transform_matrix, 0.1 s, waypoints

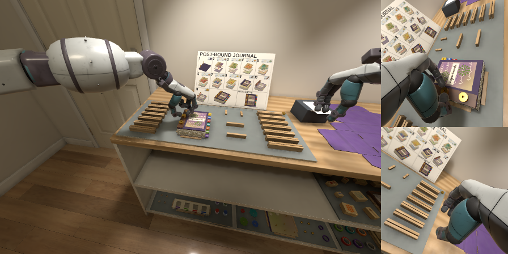R 741 -351 173, 0 0 -100, 100 0 0, 40, tips 22 28 153, 30 88 154, 6 88 154. L 795 147 64, -3 4 -100, -66 75 5, 8, tips 24 -37 133, 28 -76 136, 9 -56 79. Base. Camera 264 16 415, 78 15 -61, 18 -98 0
right matrix: 0.004 1.000 0.001 0.741 1.000 -0.004 0.004 -0.351 0.004 0.001 -1.000 0.173; gripper: 0.040; thumb: 0.022 0.028 0.153; index: 0.030 0.088 0.154; middle: 0.006 0.088 0.154
left matrix: -0.752 -0.659 -0.029 0.795 -0.659 0.751 0.039 0.147 -0.004 0.048 -0.999 0.064; gripper: 0.008; thumb: 0.024 -0.037 0.133; index: 0.028 -0.076 0.136; middle: 0.009 -0.056 0.079
base: 0.000 0.000 0.000

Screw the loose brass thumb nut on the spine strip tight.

right matrix: 0.004 1.000 0.001 0.742 1.000 -0.004 0.003 -0.351 0.003 0.001 -1.000 0.173; gripper: 0.041; index: 0.030 0.089 0.154
left matrix: -0.511 -0.859 -0.031 0.795 -0.859 0.511 0.031 0.146 -0.011 0.043 -0.999 0.064; gripper: 0.012; thumb: 0.024 -0.035 0.133; index: 0.027 -0.081 0.135; middle: 0.009 -0.055 0.083
base: 0.001 0.000 0.000
